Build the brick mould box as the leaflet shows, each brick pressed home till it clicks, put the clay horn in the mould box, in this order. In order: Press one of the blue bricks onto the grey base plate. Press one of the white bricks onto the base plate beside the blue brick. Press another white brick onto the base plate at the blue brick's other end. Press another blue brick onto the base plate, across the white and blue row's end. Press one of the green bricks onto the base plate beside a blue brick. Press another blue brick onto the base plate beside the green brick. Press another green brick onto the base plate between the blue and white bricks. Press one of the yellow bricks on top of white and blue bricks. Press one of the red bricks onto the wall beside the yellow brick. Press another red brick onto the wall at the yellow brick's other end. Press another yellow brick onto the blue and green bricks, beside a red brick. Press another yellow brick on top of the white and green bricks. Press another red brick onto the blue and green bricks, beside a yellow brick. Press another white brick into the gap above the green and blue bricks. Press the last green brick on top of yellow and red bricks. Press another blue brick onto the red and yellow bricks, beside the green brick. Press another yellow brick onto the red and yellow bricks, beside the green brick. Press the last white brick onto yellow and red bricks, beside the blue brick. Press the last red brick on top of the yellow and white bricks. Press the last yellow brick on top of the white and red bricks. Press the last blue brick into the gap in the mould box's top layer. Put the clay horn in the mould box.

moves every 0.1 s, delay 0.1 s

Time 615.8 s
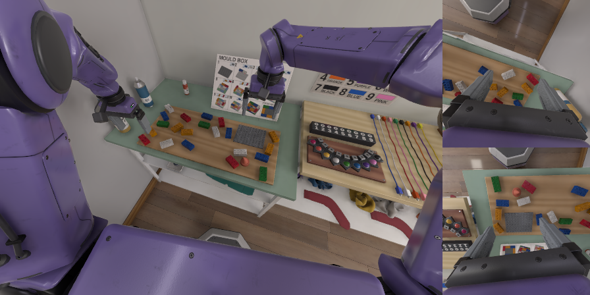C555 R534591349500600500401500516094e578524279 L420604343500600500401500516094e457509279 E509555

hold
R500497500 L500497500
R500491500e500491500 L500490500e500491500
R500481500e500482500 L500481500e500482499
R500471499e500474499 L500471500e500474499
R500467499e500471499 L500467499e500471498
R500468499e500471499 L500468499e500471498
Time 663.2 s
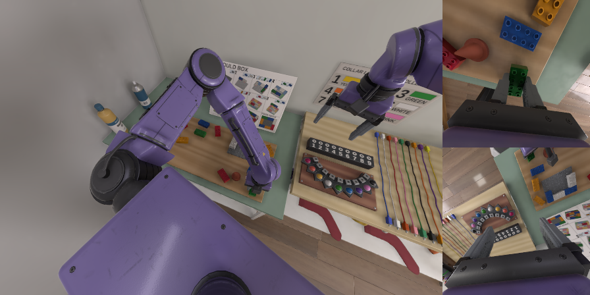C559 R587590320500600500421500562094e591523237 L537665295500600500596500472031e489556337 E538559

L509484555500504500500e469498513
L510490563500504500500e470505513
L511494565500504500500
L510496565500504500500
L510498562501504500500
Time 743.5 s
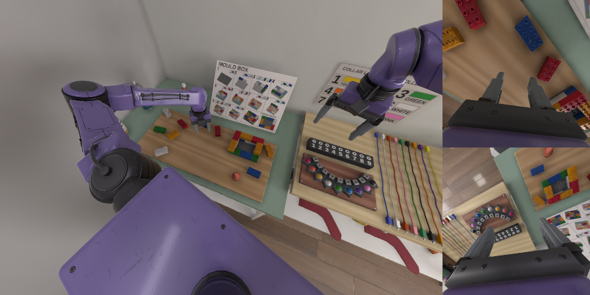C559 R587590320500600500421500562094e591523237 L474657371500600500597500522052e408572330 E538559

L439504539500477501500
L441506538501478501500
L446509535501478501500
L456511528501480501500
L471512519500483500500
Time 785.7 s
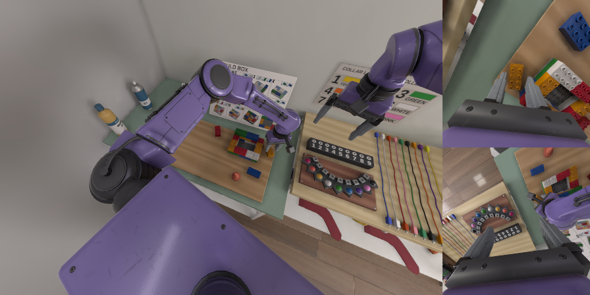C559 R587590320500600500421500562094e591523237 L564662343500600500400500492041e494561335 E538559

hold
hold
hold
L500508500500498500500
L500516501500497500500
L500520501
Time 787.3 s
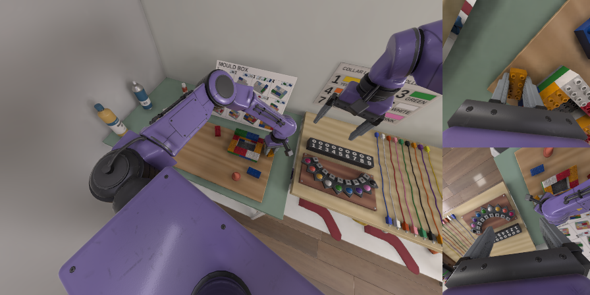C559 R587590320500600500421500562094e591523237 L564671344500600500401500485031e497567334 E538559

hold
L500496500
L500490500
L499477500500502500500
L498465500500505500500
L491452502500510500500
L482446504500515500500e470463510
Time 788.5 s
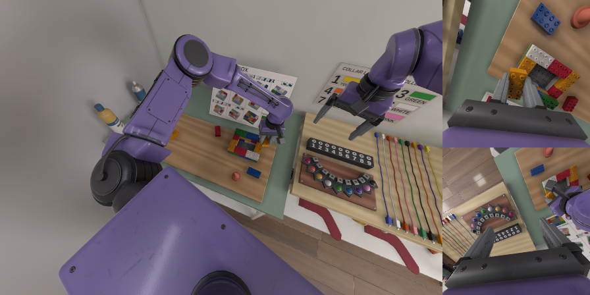C559 R587590320500600500421500562094e591523237 L551648347501600500400501508031e479549340 E538559

L431497516499515501500e435495509
L433503515499515501500e438501506
L439510514499515501500e444507504
L453517510500514501500e460511503
L470519507500511501500
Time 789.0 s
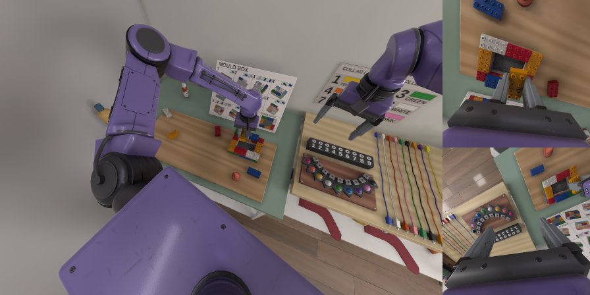C559 R587590320500600500421500562094e591523237 L525647353500600500404500529031e455548343 E538559

L486515503500507501500
L495509501500504500500
hold
hold
hold
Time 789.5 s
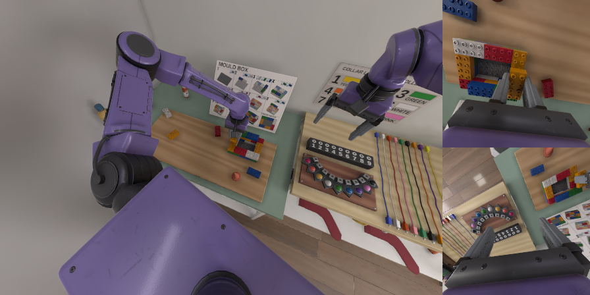C559 R587590320500600500421500562094e591523237 L518653355500600500408500538031e449551344 E538559

L500503500
L501507501
L501511501
L501513501
L501512501
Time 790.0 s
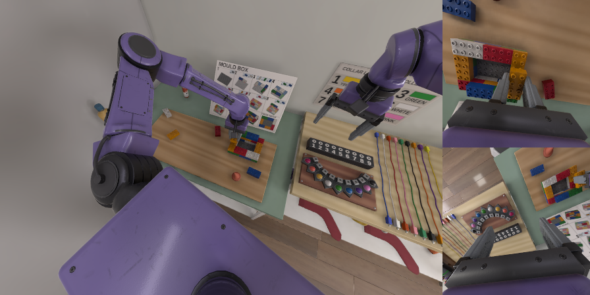C559 R587590320500600500421500562094e591523237 L518654355500600500408500539031e450552344 E538559

L500511501
L500509501
L500507501
L501505500
hold
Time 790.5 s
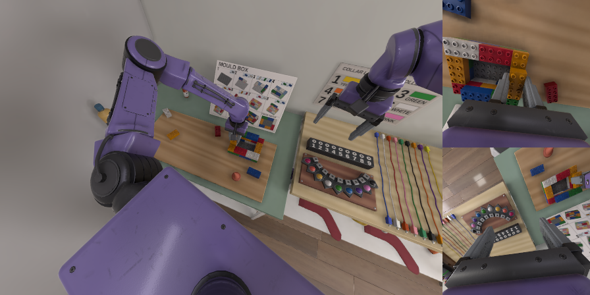C559 R587590320500600500421500562094e591523237 L518659356500600500408500539031e451553345 E538559

L500502500
hold
L500502500500500500500
hold
L500506500
L500513500
L500517500499500500500e505513503
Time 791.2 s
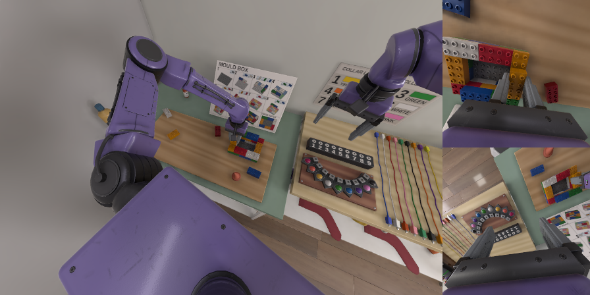C559 R587590320500600500421500562094e591523237 L518659356500600500408500539031e452553345 E538559

L500520500
L500519500498500501500
hold
L500514500
L500506500499500500500
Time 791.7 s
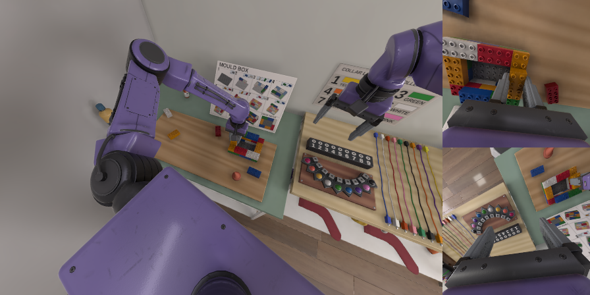C559 R587590320500600501421500562094e592523238 L519660357500600500408499539031e453555347 E538559

L500501500500500499500
hold
hold
hold
hold
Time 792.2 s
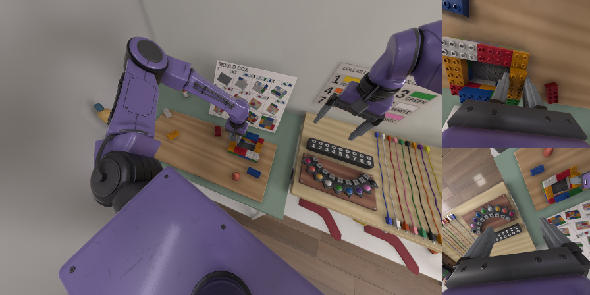C559 R587590320500600500421500562094e591523237 L518660356500600500408500539031e452554345 E538559

hold
L500501500500500500510
hold
hold
hold
L500497500500499499500
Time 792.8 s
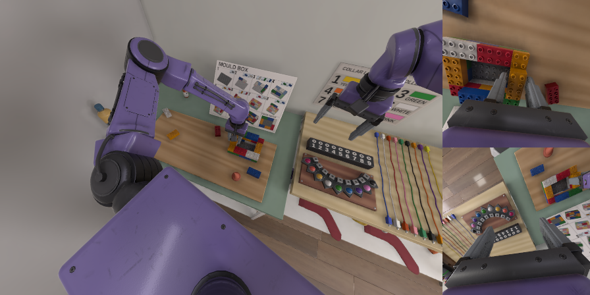C559 R587590320500600500421500562094e591523237 L518660356499600500408499539041e452554345 E538559

L500488500500498499500
L497479502500496500500
L483474509500491500500e476490495
L467476517500487500511e462493493
L451485526500484500500e450500491
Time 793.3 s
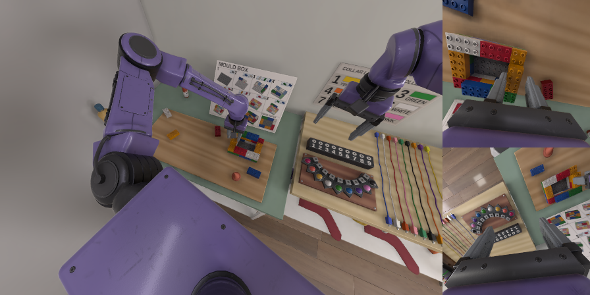C559 R587590320500600500421500562094e591523237 L515654357500600500406500534041e449551344 E538559

L442494531499484500500e447506489
L438501533499483500500e447511487
L436505534500483501500e451515486
L436506534500483501500e455517485
L436507534500483501500e457519483
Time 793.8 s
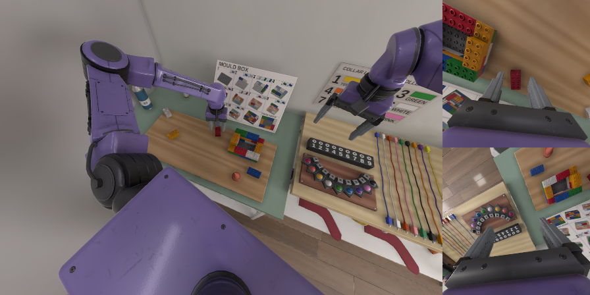C559 R587590320500600500421500562094e591523236 L493652369500600500401501512052e429553340 E538559

L436507535500483501500
L435507535500483500500
L435507535500483501500
L435506535500483500500
L436506535500483501500
